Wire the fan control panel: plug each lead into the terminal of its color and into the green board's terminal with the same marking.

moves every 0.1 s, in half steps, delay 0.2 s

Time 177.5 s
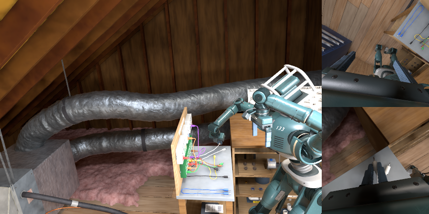C519 R591749722528582550586501449013e633679735 L602651533500600500486500599110e657626491

hold
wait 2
R502502500
hold
hold
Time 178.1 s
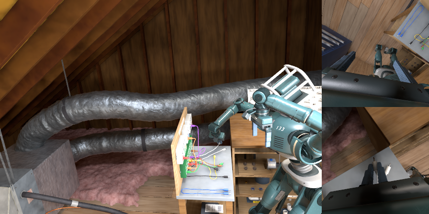C519 R591748722528582550587501451013e633679736 L602651533500600500486500599110e657626490

hold
R499490492500492500500
R496480481500484498500
R491468469500474498500
R486460458500466500500
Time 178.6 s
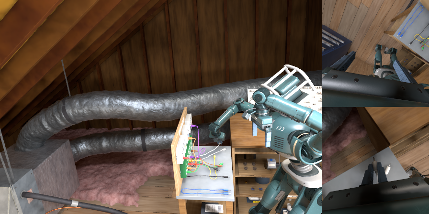C519 R591748722527582551588501452013e633679736 L602651533500600500486500599110e657626490

R483458452500462500500
R479460450500462498500
R473462451500464500500e467488488 Le500500502
R469466450500464500500
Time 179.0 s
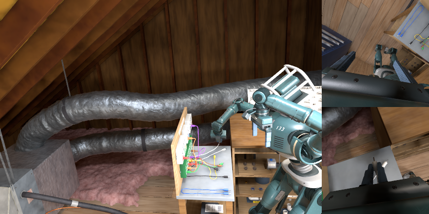C519 R588740713514582556597501474013e631678735 L602651533500600500486500599110e657626490

R465468450500462500500
R463472450500462500500
R461474454500464500500
R459476453500464500500
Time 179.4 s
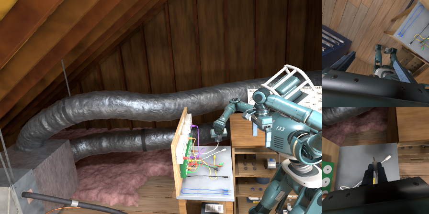C519 R582732702498582558600500503013e623676732 L602651533500600500486500599110e657626491

R454478455500462500500
R452482457500462500500
R450484459498464500500
R446486460498462500500
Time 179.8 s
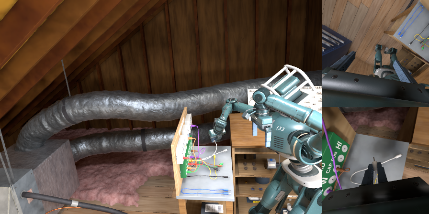C519 R572727692482582555595500530013e615674728 L602651533500600500486500599110e657626491

R444490462500462500500e476488481
R443494464500462500500e480486484
R441496470500462500500
R440500474500462500500
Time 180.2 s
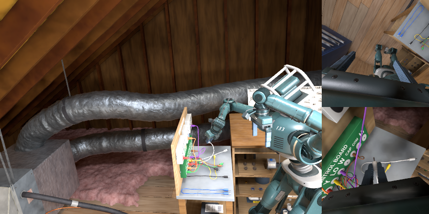C519 R561724684468582548583499556013e610672724 L602651533500600500486500599110e657626491

R438510477500462502500
R437518483500464502500
R443530490500464500500
R452540497500462500500
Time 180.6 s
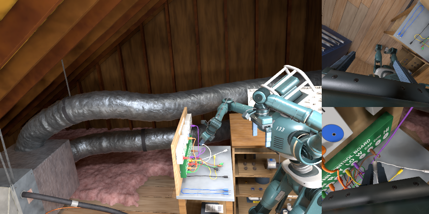C519 R548724677456582537564499577013e607672722 L602651533500600500486500599110e657626491

R468548501498462502500
R481550504498464502500
R492544503500470500500
R496536502500476500500
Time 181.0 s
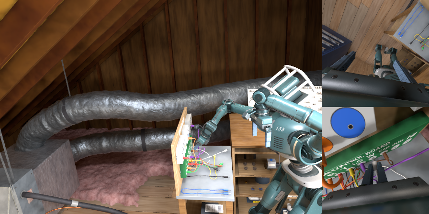C519 R537733676448582523540499592013e608675723 L602651533500600500486500599110e657626491

R500526500500484500500e509502509
R500514502500492500500e506498505
R500506500500496500500e502500500
R500504500e500502500
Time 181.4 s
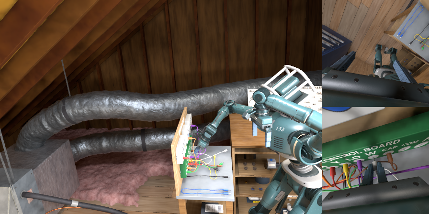C519 R536741676444582513522500598013e611677726 L602651533500600500486500599110e657626491

Re498500500
hold
hold
hold
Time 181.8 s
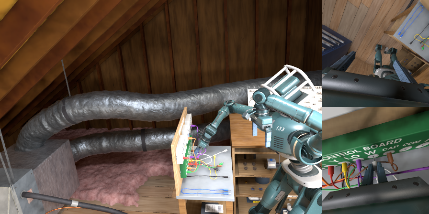C519 R536741676444582512520499598013e612677726 L602651533500600500486500599110e657626491

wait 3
R498500500
R492500499
R490500501
R490500503
R488500503
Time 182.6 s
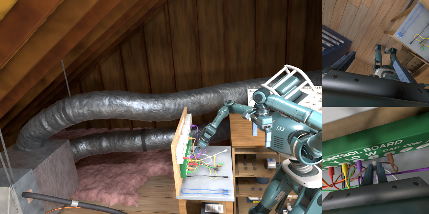C519 R535741676444582512520500598013e611677726 L602651533500600500486500599110e657626491

R485498505
R483498504
R483498504
R481498504
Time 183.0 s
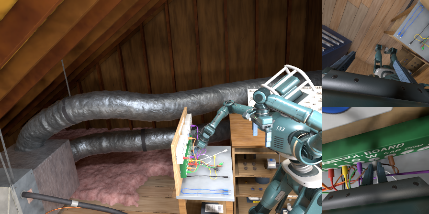C519 R533742677445583512520500598013e610677725 L602651533500600500486500599110e657626491

R477498506
R473498505
R473498505
R473498507
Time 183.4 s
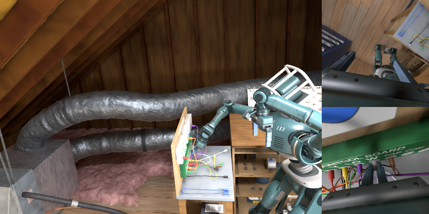C519 R532742677446583512520499598013e610677724 L602651533499600500486500599110e657626491

R467498507
R463498508
R496504502500500500500
hold
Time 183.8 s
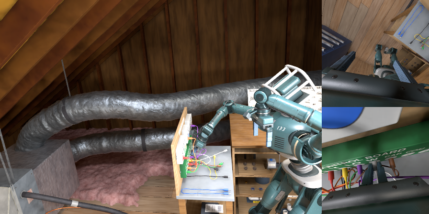C519 R532742677447584512520499598013e609677724 L603651532499600500486500599110e657626491

R496504500
hold
hold
hold
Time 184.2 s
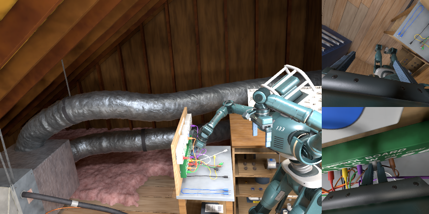C519 R532742677447584512520499598013e609677724 L602651533499600500486500599110e657626491

R498504500
R502504498
hold
hold
hold
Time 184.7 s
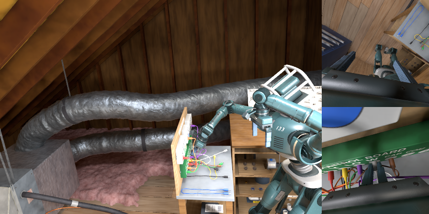C519 R532742677447584512520499598013e609677724 L602651533500600500486500599110e657626491

R502504498500500498512
hold
hold
hold
R504494498498498500504
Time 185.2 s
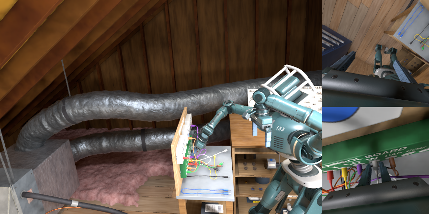C519 R532742677447584512521499598025e609677724 L602651533500600500486500599110e657626491

R510484497498498496500
R523466494497498490500
R539448490496496483500
R560436484496494477500
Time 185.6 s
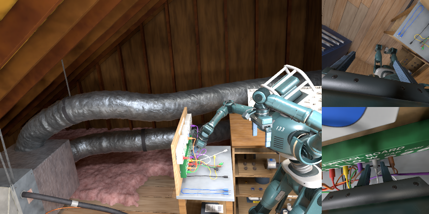C519 R534740676449585511519499598029e610677725 L602651533500600500486500599110e657626491

R577430478495492469500
R592440469494490465500
R600458462494490463500e508476503
R603490459496492463500
